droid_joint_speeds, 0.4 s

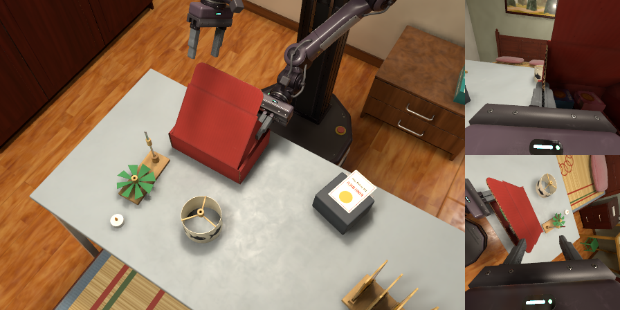R joints 0 9 -20 124 -19 -88 -32, 482 -94 334, 54 8 -84, 81 -30 50, 68. L joints -8 -5 -30 59 38 31 15, 497 82 118, 100 5 -5, 5 -100 2, 2. Torso joints 927. Base. Camera 1103 429 1205, -41 -29 -87, -55 83 -2

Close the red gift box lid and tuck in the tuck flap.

[0.34, -0.01, -0.20, -0.50, -0.19, -0.02, -0.24, 0.38, 0.00, 0.00, 0.00, 0.00, 0.00, 0.00, 0.00, 1.00, 0.000, 0.000, 0.000, 0.000]
